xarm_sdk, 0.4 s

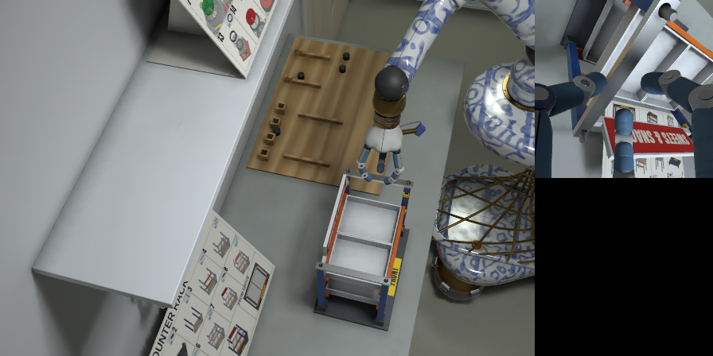R 404 429 281, -2 34 -94, -3 94 34, 35, tips 0 -26 147, 22 13 147, -22 13 147. Base. Camera 307 1340 1684, 21 -50 -84, -96 -28 -8
arm.set_servo_cartesian([404.0, 428.5, 281.0, 159.8, -0.3, -178.2])
arm.set_gripper_position(209)
arm.move_thumb(0.0, -25.6, 146.6)
arm.move_index(21.9, 13.0, 146.6)
arm.move_middle(-22.0, 12.6, 146.9)
base.move(0.0, 0.0, 0.0)

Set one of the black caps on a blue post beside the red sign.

arm.set_servo_cartesian([428.6, 392.0, 321.7, 161.4, 0.2, -178.2])
arm.set_gripper_position(202)
arm.move_thumb(0.0, -25.0, 146.4)
arm.move_index(21.3, 12.9, 146.4)
arm.move_middle(-22.0, 12.5, 146.9)
base.move(0.0, 0.2, 0.0)
